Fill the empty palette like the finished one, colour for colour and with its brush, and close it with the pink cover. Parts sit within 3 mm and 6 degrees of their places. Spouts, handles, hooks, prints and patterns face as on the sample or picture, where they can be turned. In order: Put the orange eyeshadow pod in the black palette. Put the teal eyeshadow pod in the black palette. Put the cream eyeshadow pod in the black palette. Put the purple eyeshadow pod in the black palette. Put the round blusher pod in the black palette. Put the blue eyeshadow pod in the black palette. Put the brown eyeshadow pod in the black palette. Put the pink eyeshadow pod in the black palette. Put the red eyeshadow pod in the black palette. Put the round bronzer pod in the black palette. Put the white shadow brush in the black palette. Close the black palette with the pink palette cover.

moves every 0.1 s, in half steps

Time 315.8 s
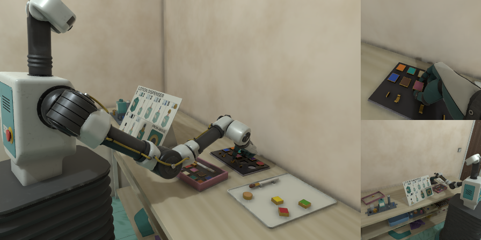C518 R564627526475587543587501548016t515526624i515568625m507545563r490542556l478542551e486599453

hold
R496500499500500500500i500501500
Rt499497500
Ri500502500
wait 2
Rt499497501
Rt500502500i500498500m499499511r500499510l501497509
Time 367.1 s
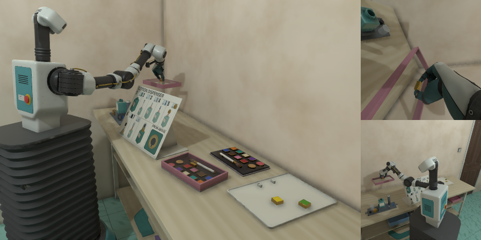C518 R466568693536588530437500578012t515528624i515565625m507544563r490542556l478542551e419555608

B477462482
B480468484
B484474488
B489482492
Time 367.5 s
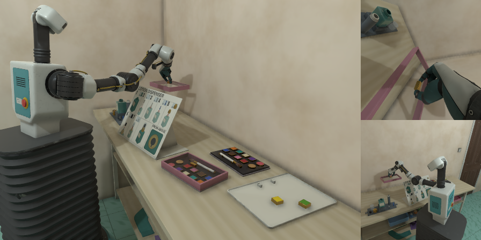C518 R478568673538588528440500580012t515528624i515565625m507544563r490542556l478542551e428555589

B495491496
B497495497
B496490495
B492481491
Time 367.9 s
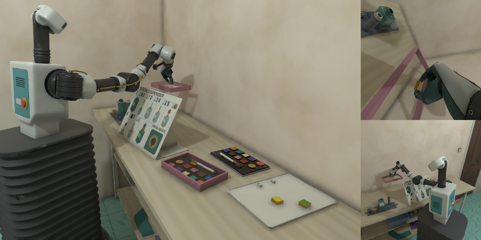C518 R480569671538588527441501581012t515528624i515565625m507544563r490542556l478542551e431555584

R506492485500500500500 B488471487
B484464483
B481458481
B480456479
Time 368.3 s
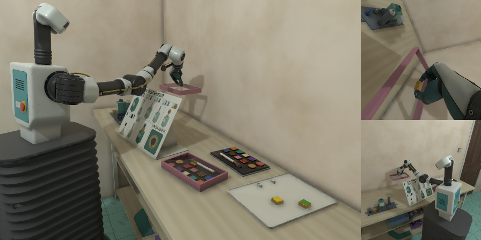C518 R495568649539588525445501583012t515528624i515565625m507544563r490542556l478542551e441555567

B481457480
R494498503 B482460481
B484464483
B486470485
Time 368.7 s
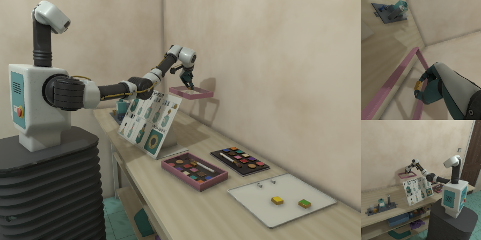C518 R512568622541588523450500587012t515528624i515565625m507544563r490542556l478542551e452554545

B490478489
B494487494
hold
hold
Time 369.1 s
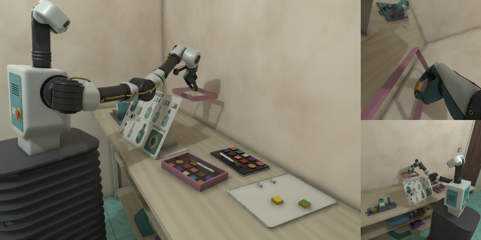C518 R516568615541588523451500587012t515528624i515565625m507544563r490542556l478542551e455554537

hold
hold
hold
hold
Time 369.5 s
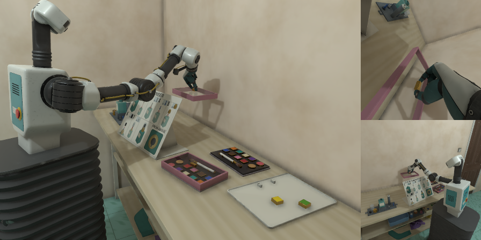C518 R516568615541588522451500587012t515528624i515565625m507544563r490542556l478542551e456555537

hold
hold
Rt500517495r499501499
hold
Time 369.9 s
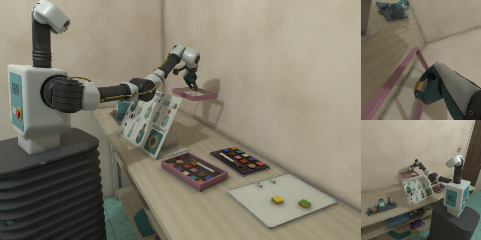C518 R516568615541588522451500587012t515528624i515565625m507544563r490543556l478542551e456555537

hold
R497480496
R499468490
R512470467
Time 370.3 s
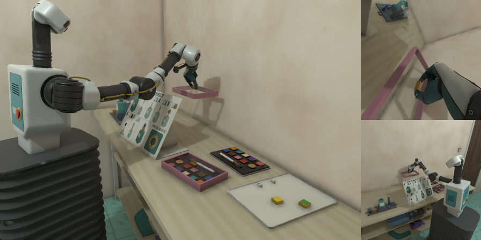C518 R516566615541588522451500587012t514528624i515565625m507544563r490543556l478542551e456553536

R526488441500500498500
R539514416
R545532405500500498500
R547544401
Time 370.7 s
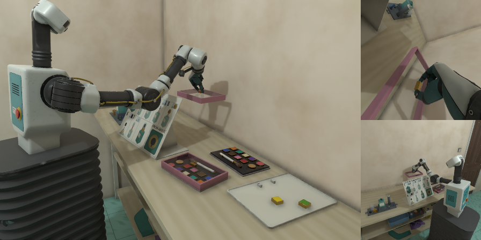C518 R525569597542588523451501587012t514528624i515565625m507544563r490543556l478542551e462563530

R545544403498500498500
R543544403498502498500
R543546403500502498500
R545546405500500498500
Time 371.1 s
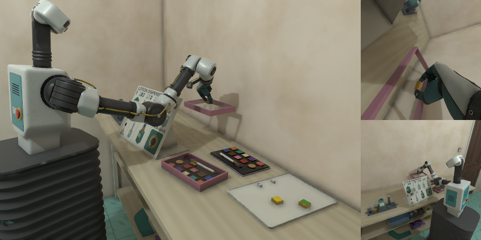C518 R534579578544587522452501588012t514528624i515565625m507544563r490543556l478542551e469576516

R547548405498500498500
R547548403498500498500
R545550405500500498500
R545550405500500498500
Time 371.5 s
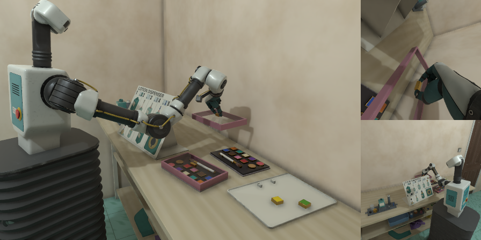C518 R544590558545586522452502588012t514528624i515565625m507544563r490543556l478542551e474583500

R543552405500500498500t503517495
R542552407500502498500
R542554407501502496500
R542552409
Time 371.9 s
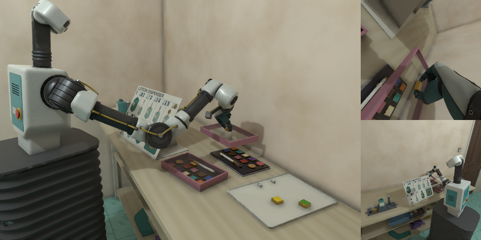C518 R553600542546586522453503588012t515528624i515565625m507544563r490543556l478542551e477587482

R542550413498500498500
R536546424498500498500
R528542437
R515536460
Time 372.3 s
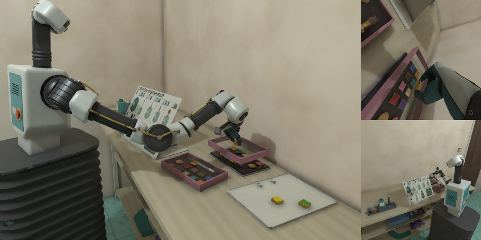C518 R561611525548585522453504588012t515528624i515565625m507544563r490543556l478542551e479586472

R507526479
R499518492
R496510498
R496504499
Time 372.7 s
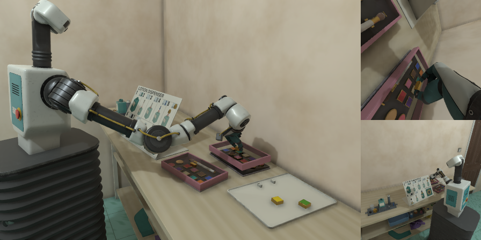C518 R562616523548585522453504588012t515528624i515565625m507544563r490543556l478542551e478586471

R496500501t500517495
R496498499
hold
hold
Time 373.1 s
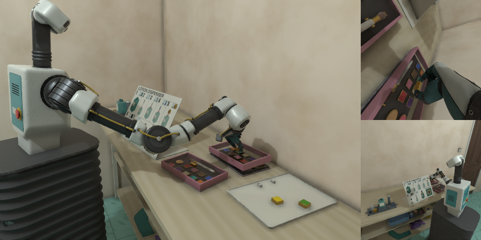C518 R562616523548585522453504588012t514528624i515565625m507544563r490543556l478542551e478586471

hold
hold
hold
R496494501
hold
hold
R496494499
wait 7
R495494505502500500500
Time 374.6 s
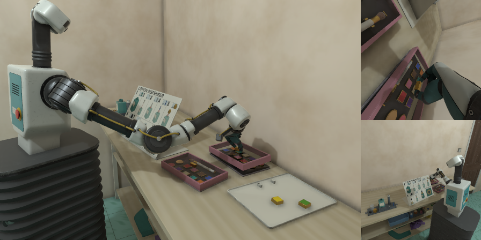C518 R562616523548585522453504588012t514528624i515565625m507544563r490543556l478542551e478586471

R493494511502502500500
hold
hold
hold
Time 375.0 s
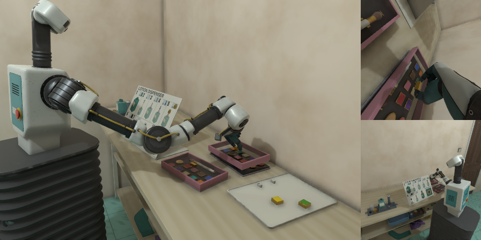C518 R562616525548585522454503588012t514528624i515565625m507544563r490543556l478542551e478587471

hold
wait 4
R496500501
R496504503
R496508503
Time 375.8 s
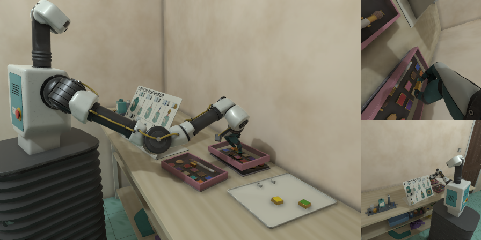C518 R562617525548585522454503588012t514528624i515565625m507544563r490543556l478542551e478587471

R496508501
R496508499t502517495
R498504498
R500500498
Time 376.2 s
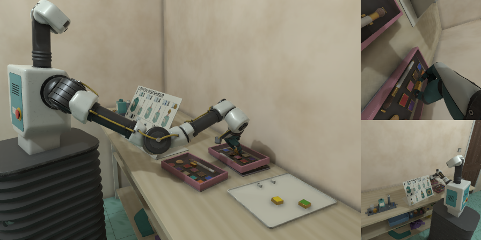C518 R562619525548585522454503588012t515528624i515565625m507544563r490543556l478542551e478588472

R502498498
R504496499
R504496497
R502498496500500502500
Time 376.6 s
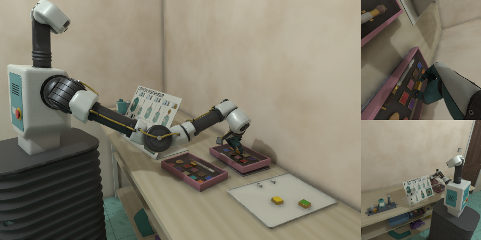C518 R563620525547585522453503588012t515528624i515565625m507544563r490543556l478542551e478586473

R500500498499500504500
R498500500499500506500
R498500500499500506500
R498498502501500504500
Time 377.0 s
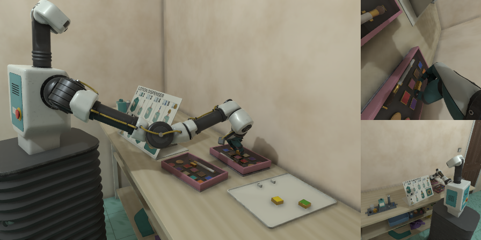C518 R564621525544587522453501588012t515528624i515565625m507544563r490543556l478542551e479584476

R496500501501500504500
R496502499501500506500
R496504499499500506500
R496504501
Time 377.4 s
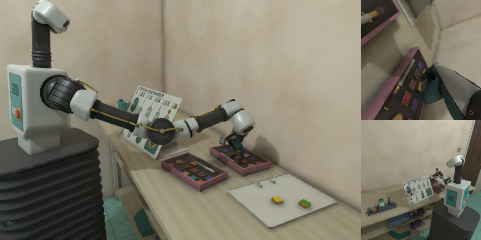C518 R564622525541588522453499588012t514528624i515565625m507544563r490543556l478542551e481581478

R496506501
R496508499
R496512499
R496516499
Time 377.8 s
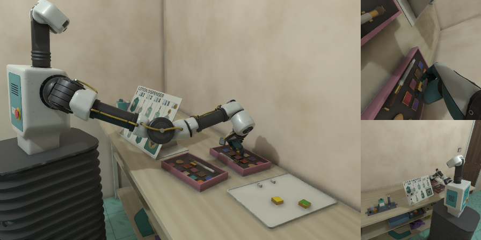C518 R564622525541588522453499588012t514528624i515565625m507544563r490543556l478542551e481581478

R496522499
R496526499
R496530499
hold
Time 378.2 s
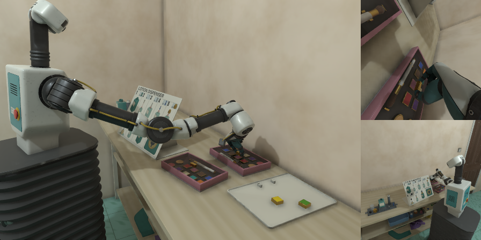C518 R564622525542588523453499588012t513528624i515565625m507544563r490543556l478542551e481580478

R496532499
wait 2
R496526501
R496522501
R496516501
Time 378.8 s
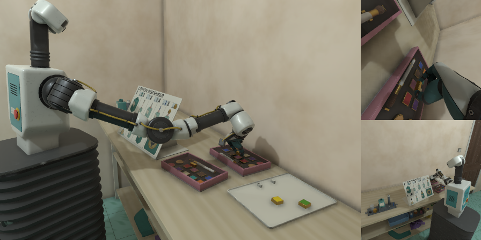C518 R564622525542588523453499589012t513528624i515565625m507544563r490543556l478542551e481581478

R496510501
R496506499
R496502499
R496500499
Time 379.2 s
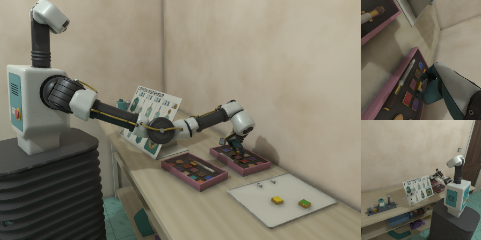C518 R564622525541588523453499588012t514528624i515565625m507544563r490543556l478542551e481581478

hold
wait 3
R496496501
R496494501
R496492499
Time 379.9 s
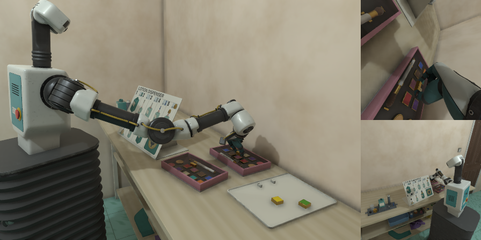C518 R564622525541589522453499588012t514528624i515565625m507544563r490543556l478542551e481581478

hold
R496492499
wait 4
R494496499
R494500499
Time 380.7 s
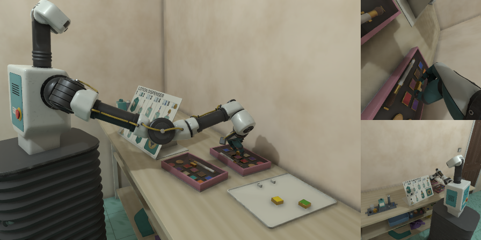C518 R564622525541589522453500588012t515528624i515565625m507544563r490543556l478542551e481581478

R494504499t500517495
R494506499t500513497i502488497
R494502499t501504499i501496499
R496500499t501499500i500501500
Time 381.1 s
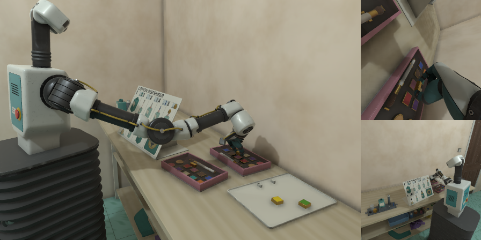C518 R564622525541588522453499588013t514527624i515566625m507544563r490543556l478542551e481581478

R496498499t501497500i500503500
R494496499t501495500i500505500
R494494499t501492500i500507500m500499505r500498504l501498503
Rt501492500i500507500m500500506r500499503l500499503
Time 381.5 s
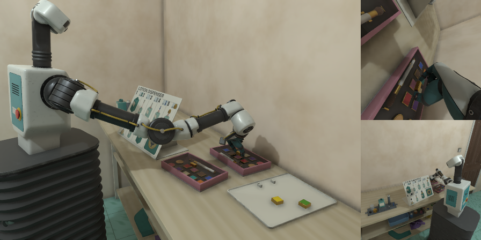C518 R564622525541589522453500588021t515521624i515572625m507544565r490542557l478541553e481581478

R496492499t501495500i500503500m499501507r500498507l500499504
R496490499t500499500m499500506r500499504l500499502
R494480499m500499505l501498504
R490466497t500494500i500507500m500500502r500500502
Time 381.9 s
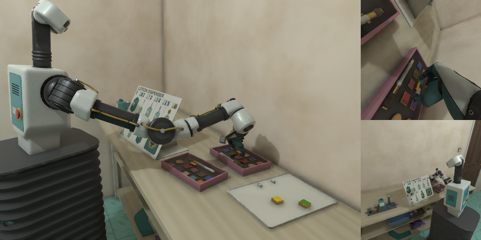C518 R564620525541589522453500588025t515519624i515574625m506543573r490540562l478539557e481581478

R481448493t500490500i500511500m500500502r500500502l501499503
R469434490r500500502
R454422484r500500502l500500502
R442420482r500500502
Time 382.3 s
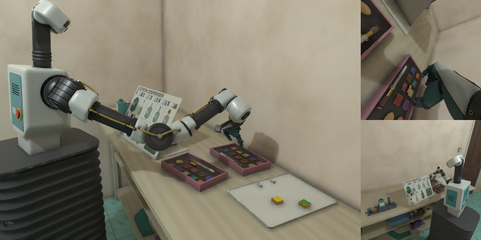C518 R557607522541588522453500588040t515509624i515585625m506544574r490540565l478539559e480584470

R440428482
R447442485
R463458489l501500500
R475468493
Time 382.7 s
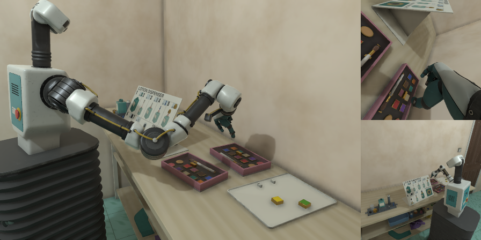C518 R548597520541588522453500588041t515508624i515585625m506544574r490540566l478539560e478585457

R484480496
R490486497
R494492499
R496494499
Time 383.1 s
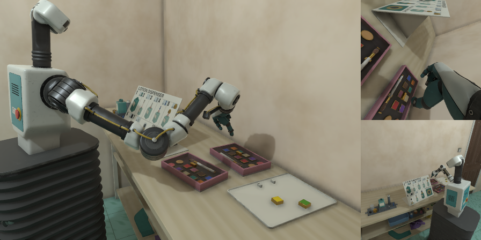C518 R547595519541589522453500588041t515508624i515585625m506544574r490540566l479539560e478584455

hold
hold
hold
hold
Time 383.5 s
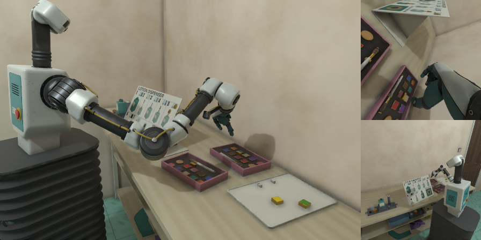C518 R547595519541589522453499588041t515508624i515585625m506544574r490540566l479539560e478584455

hold
hold
hold
hold
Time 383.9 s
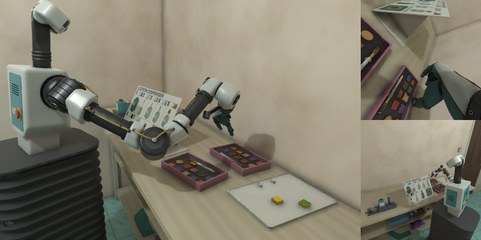C518 R547595519541589522453499588041t515508624i515585625m506544574r490540566l479539560e478584455

done
